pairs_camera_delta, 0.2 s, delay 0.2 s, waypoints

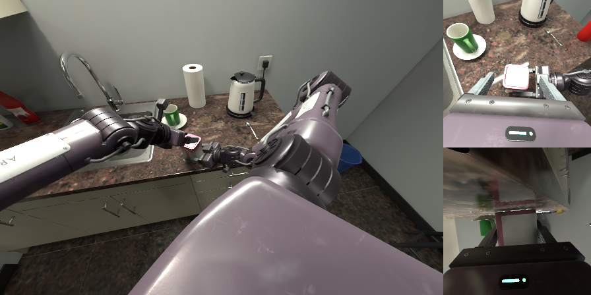R -129 23 687, -86 -7 51, -41 70 -59, 73. L -145 -46 566, 29 -4 96, 91 31 -26, 99. Camera 581, 0 -64 -77

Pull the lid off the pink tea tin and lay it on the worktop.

R: position x=+0 y=+0 z=+0 rotation rx=+0.1 ry=+0.0 rz=+0.0 grip=-10 | L: position x=+2 y=+2 z=+5 rotation rx=+0.2 ry=+0.1 rz=+0.3
